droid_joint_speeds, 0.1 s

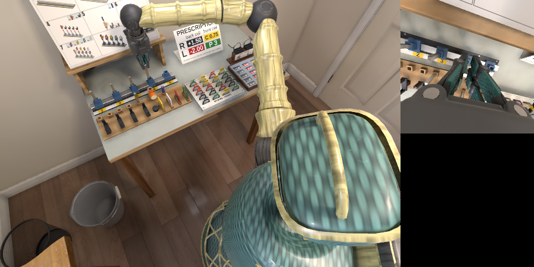R joints 149 65 38 98 105 88 -111, 697 -549 135, 10 -9 -99, -72 -70 -1, 9. Torso joints 407. Base. Camera 232 148 817, 14 -49 -86, -97 -26 -1

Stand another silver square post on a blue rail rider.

[0.00, 0.01, 0.00, -0.01, 0.00, 0.00, -0.01, 1.00, 0.000, 0.000, 0.000, 0.00]
